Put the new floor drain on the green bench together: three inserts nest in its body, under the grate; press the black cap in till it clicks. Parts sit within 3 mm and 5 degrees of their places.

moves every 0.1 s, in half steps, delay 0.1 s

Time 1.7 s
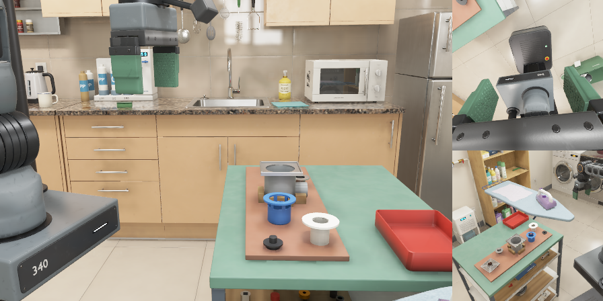C514 R473510397501600500467500406094e395460430

hold
B497500505
B490500517
B480499533
R497498504 B470499549
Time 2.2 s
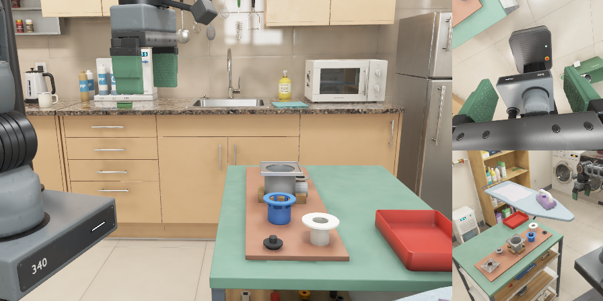C514 R473511399500600500469500405094e394460430

B463498559
B459498566
B458497570
B459497568
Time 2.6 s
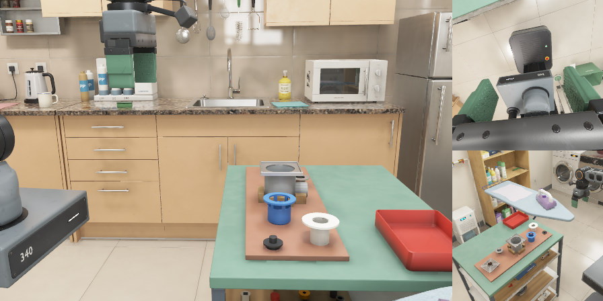C514 R461510422501600500488500401094e380460437

R500500500 B462498561
B467498549
B475499537
R502500498 B486499522
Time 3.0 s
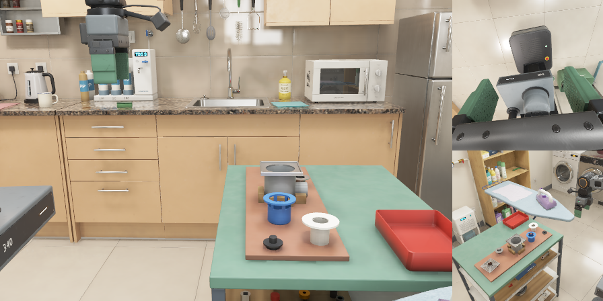C514 R448510440501600500504500400094e363460441

B497500509
R505502497 B508500512
B518500527
R502502502 B528501545
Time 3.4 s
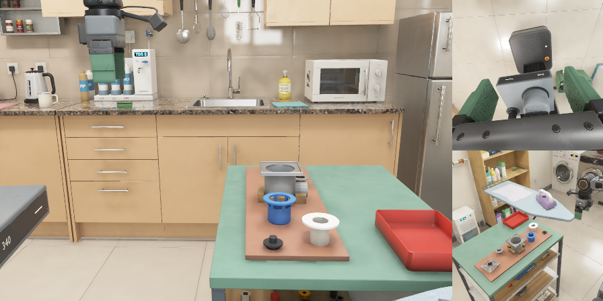C514 R446510444501600500509500400094e361460442

B536502559
B542502567
R502500502 B544503569
B544503569
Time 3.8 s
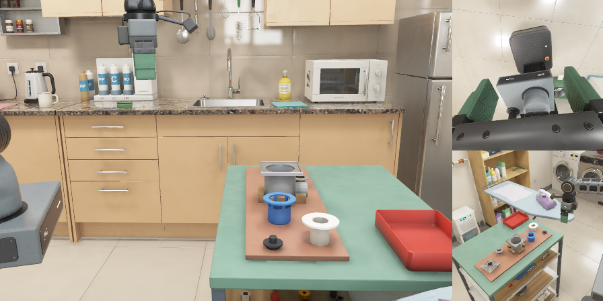C514 R460510466501600500527500404094e375460447

B541502564
B535502553
B527501542
R498498498 B517501526
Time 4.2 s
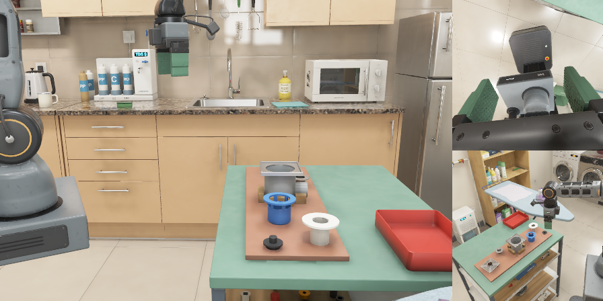C514 R470511490500600500545500410094e391460456

B508500508
R499498496 B505500491
B509500475
R502502498 B516500461
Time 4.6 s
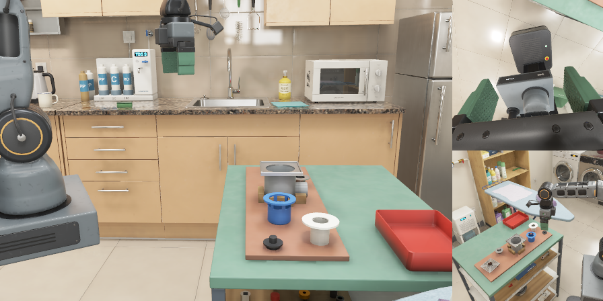C514 R472510493501600500547500411094e395460459

B522499449
R502500498 B527499439
B530498432
B532498428
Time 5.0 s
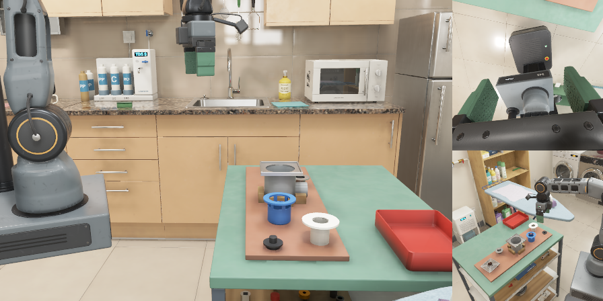C514 R488510481501600500531500405094e404460460

B532498427
B531498432
B528498437
B525499446
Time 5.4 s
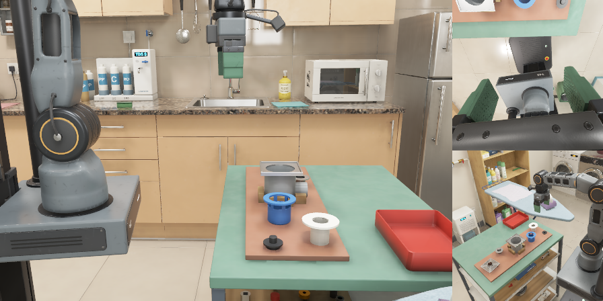C514 R505510462501600500510500400094e418460459

B520499458
B513499471
B506500486
R497498504
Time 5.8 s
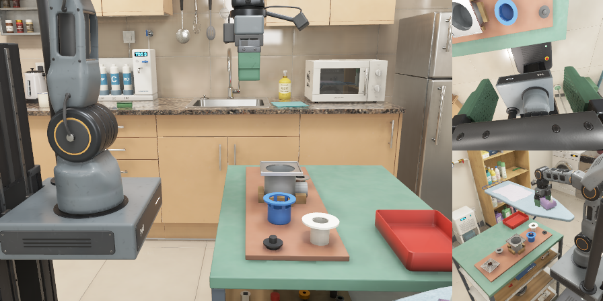C514 R512510450501600500498500400094e427460458

hold
hold
hold
R505516505500500500460
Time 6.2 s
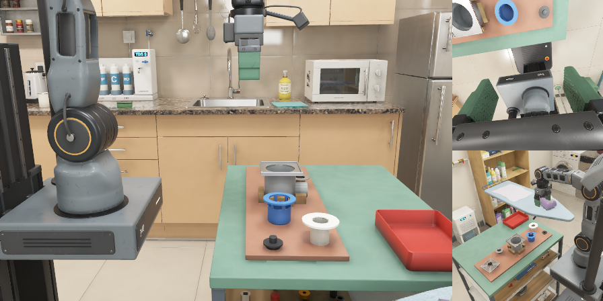C514 R512510451501600500498500400094e428460458

R511534510500500500460
R518558515500500500460
R526578518
R529588523500502500460
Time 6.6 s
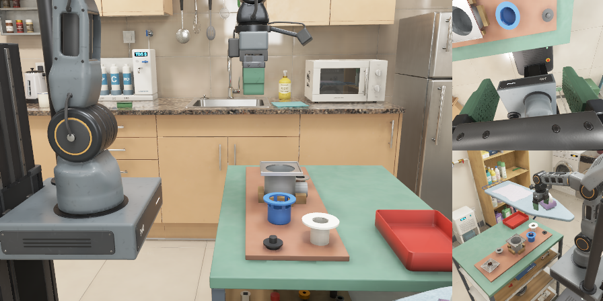C514 R514517453501600500498500400091e430460457

R529592523500502500460
R529594523500500500460
R529594523500500500460
R529594523500502500460
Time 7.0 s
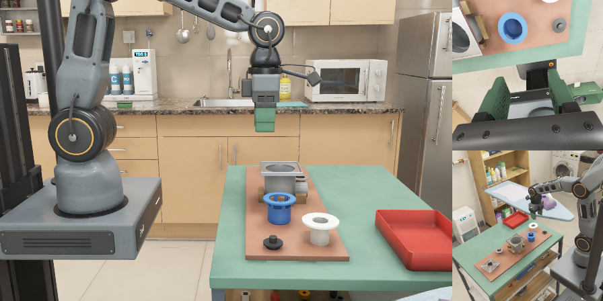C514 R521537457500600500497500400055e441461458

R529592523500502498460
R527590522500500498463
R523584520
R518572515
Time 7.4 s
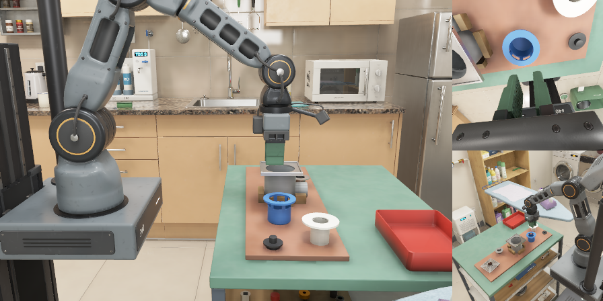C514 R528560463500600500497500400014e454466459

R515556510500502500500
R509540505
R504526503
hold
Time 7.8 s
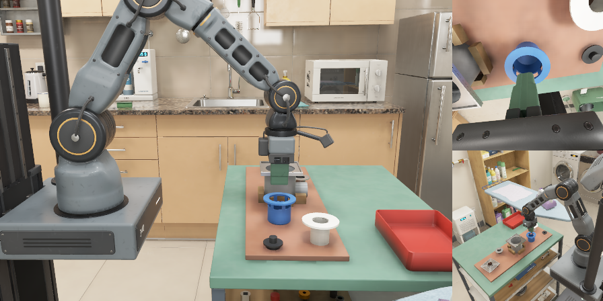C514 R531571465500600499496499400000e464470460

R500502500
hold
R500500500
R500502500
R502512498
R504526499
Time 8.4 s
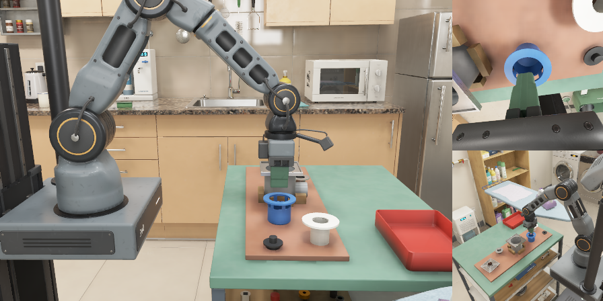C514 R531573465500600500496500400000e465470460

R502534498
R500536500
R500532500
R500526500502500500517
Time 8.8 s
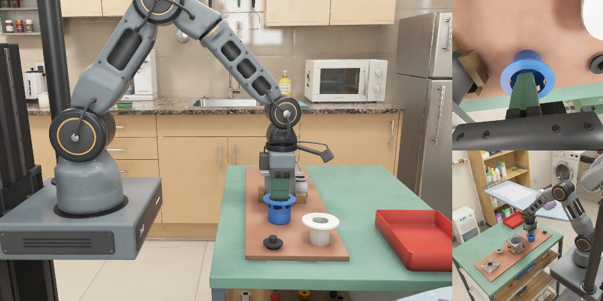C514 R531580465500600500496500400000e469473461

R498518500
R500512500
hold
R500502500
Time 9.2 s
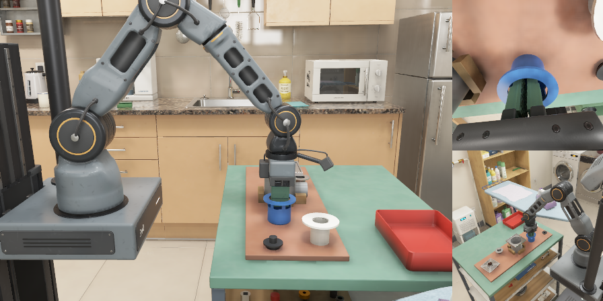C514 R531584465500600500496500400005e471475461

hold
hold
hold
hold
R500482500
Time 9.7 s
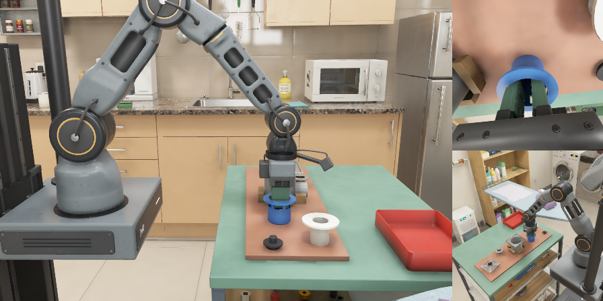C514 R531584465500600500496500400014e471475461

R500460500
R503432509
R503416521
R506414543
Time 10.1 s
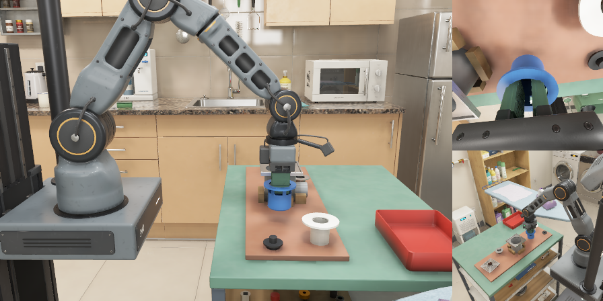C514 R532576465500600500496500400014e467472461

R509420562
R510434578498500500500
R511448589
R512466595
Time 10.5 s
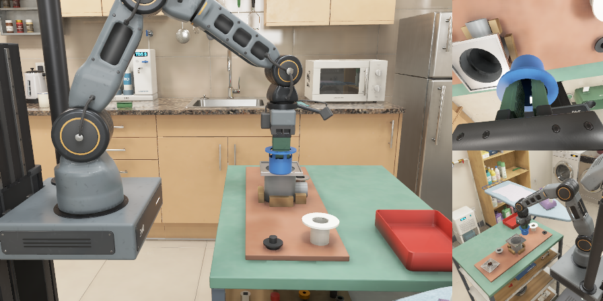C514 R533557480500600499496499400014e460468464

R512486593
R508518570
R504544543
R503558519
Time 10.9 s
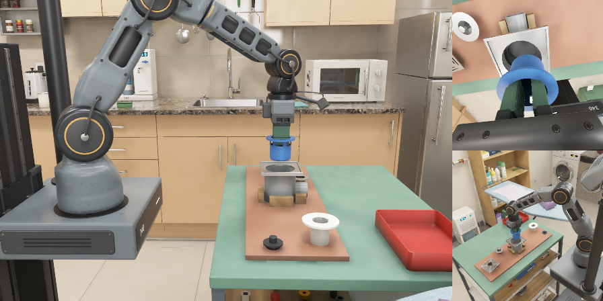C514 R535555497500600499496499400014e463471471

R501558504
R498546498
R498530498
R500514500
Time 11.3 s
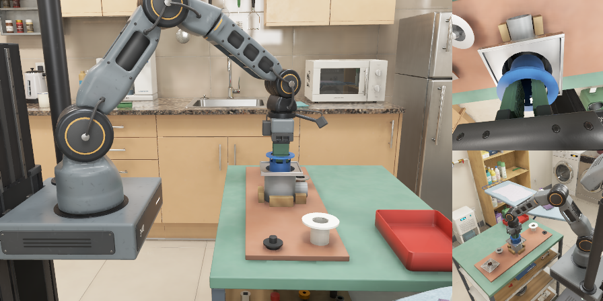C514 R536568499500600500496500400014e467474474

hold
hold
R500512500
R500526500
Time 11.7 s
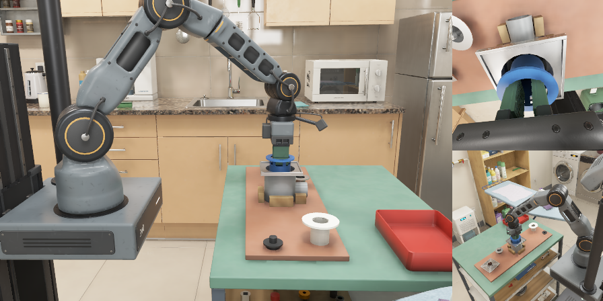C514 R536569499500600500496500400014e468475474

R500532500
R500528500
R500520498
R500514498
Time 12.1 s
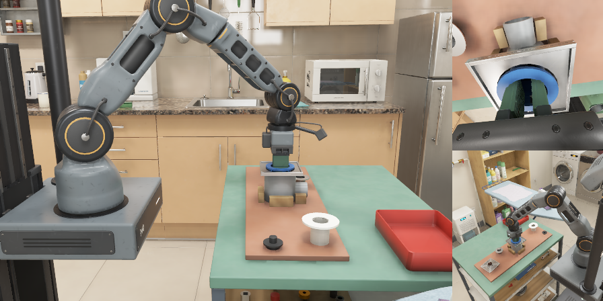C514 R536575499500600500496500400014e471477475

R500506500
hold
hold
hold
R500508500
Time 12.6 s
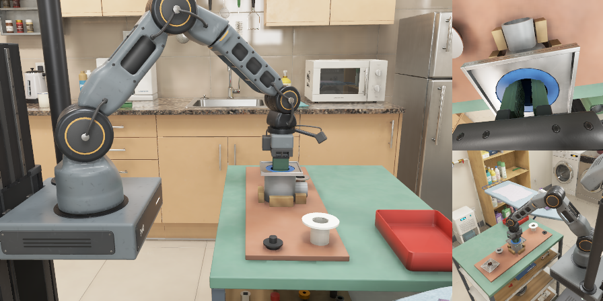C514 R536577499500600500496500400014e472477475

R500516500
R500520500
R500518500
R500514500
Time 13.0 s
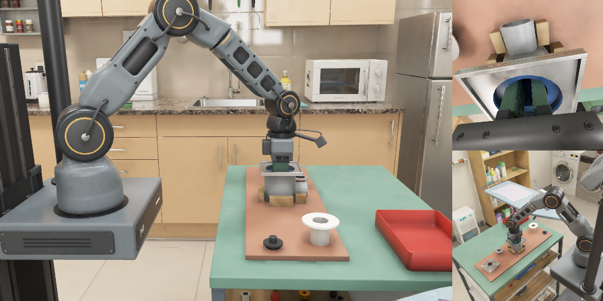C514 R536580499500600500496500400014e473479476

R500508500
hold
hold
R500500498
hold
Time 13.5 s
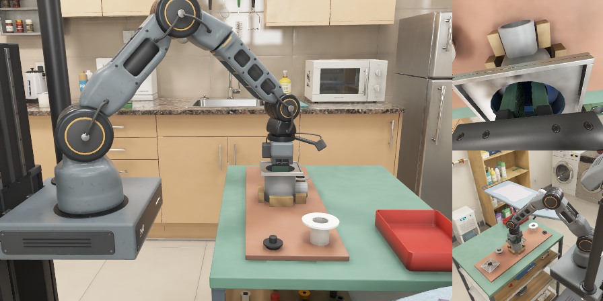C514 R536582499500600500496500400014e474479476

R500500500
hold
R500500500500500500493
R500500500500500500493
R500500500500500500493
hold
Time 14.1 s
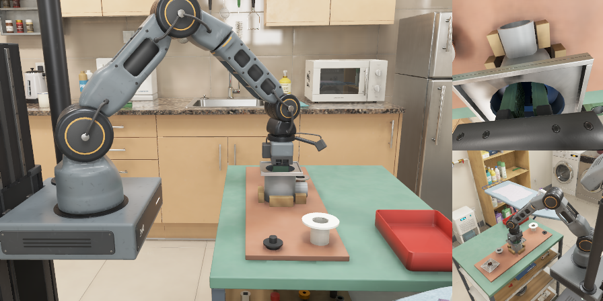C514 R536582499500600500496500400014e474479476

R500500500500500500494
R500500500500500500495
hold
hold
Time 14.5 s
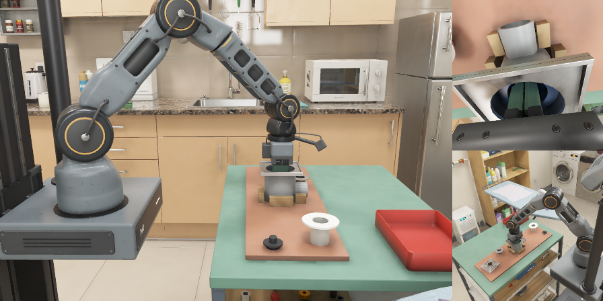C514 R536582499500600500496500400000e474479476

hold
hold
R500482500
R500460498
R501436494502500502500
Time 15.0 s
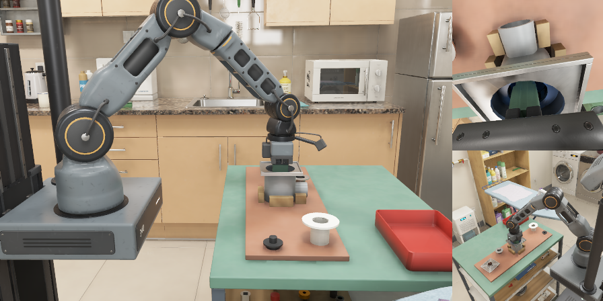C514 R536580499500600500496500400000e473479476

R502424484501500506500
R508432459500500510500
R512450431500500516500
R518472410501500522500
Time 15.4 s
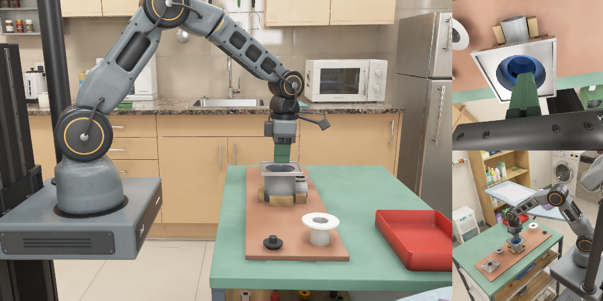C514 R536566495496600501496500400000e468474472

R519488400500500524500
R520500396500500524500
R518508397500500524500
R518516397500500526500
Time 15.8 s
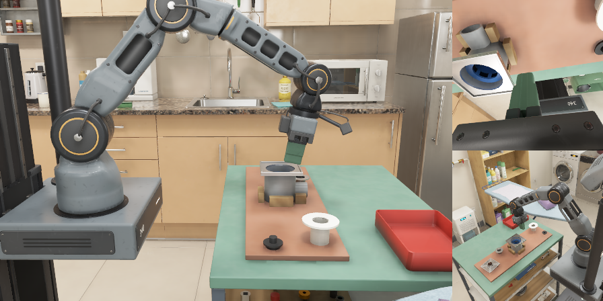C514 R540562477481598501496500400000e474477464

R519520400500500526500
R519526404499500522500
R515528411499500518500
R513528427500500514500
